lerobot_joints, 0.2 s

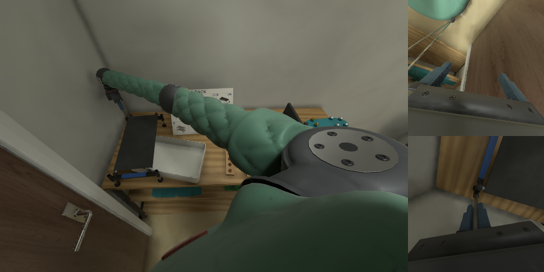R joints 69 6 -61 31 57 -85 -67, 1063 -120 997, 0 0 -100, -100 4 0, 11. L joints -57 34 -15 122 -19 -34 38, 155 300 696, 49 -6 -87, 21 98 5, 110. Torso joints 898. Base. Head -38 50. Camera 120 -44 1653, 50 -40 -77, -62 -79 1
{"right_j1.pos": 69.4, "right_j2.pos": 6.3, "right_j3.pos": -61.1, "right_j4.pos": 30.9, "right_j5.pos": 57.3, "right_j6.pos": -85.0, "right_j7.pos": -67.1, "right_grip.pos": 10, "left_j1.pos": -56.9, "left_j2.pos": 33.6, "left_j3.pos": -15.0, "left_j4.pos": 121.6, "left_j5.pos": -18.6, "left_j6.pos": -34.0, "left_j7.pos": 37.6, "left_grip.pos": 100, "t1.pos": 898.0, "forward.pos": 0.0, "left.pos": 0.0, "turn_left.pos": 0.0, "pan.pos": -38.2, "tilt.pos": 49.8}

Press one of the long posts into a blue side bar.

{"right_j1.pos": 69.4, "right_j2.pos": 6.2, "right_j3.pos": -61.2, "right_j4.pos": 30.7, "right_j5.pos": 57.3, "right_j6.pos": -84.9, "right_j7.pos": -67.2, "right_grip.pos": 0, "left_j1.pos": -56.9, "left_j2.pos": 33.6, "left_j3.pos": -15.0, "left_j4.pos": 121.6, "left_j5.pos": -18.6, "left_j6.pos": -34.0, "left_j7.pos": 37.6, "left_grip.pos": 100, "t1.pos": 898.0, "forward.pos": 0.0, "left.pos": -0.1, "turn_left.pos": 0.0, "pan.pos": -38.1, "tilt.pos": 49.8}
